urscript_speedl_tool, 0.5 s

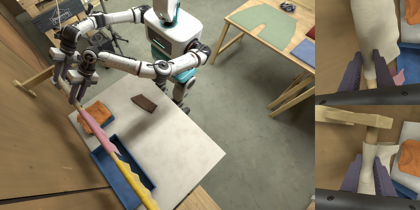R -544 690 479, -54 71 -46, 54 71 46, 24. L -432 690 350, -54 70 -46, 54 71 46, 24. Base. Camera 1152, -3 91 42, 100 4 0

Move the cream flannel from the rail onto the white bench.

speedl(in_tool([0.000, 0.002, -0.016, 0.00, 0.00, 0.00]), a=5) # right
rq_move(212) # right
speedl(in_tool([0.003, 0.000, -0.016, -0.01, -0.02, 0.00]), a=5) # left
rq_move(213) # left
set_base([0.000, 0.000, 0.000])
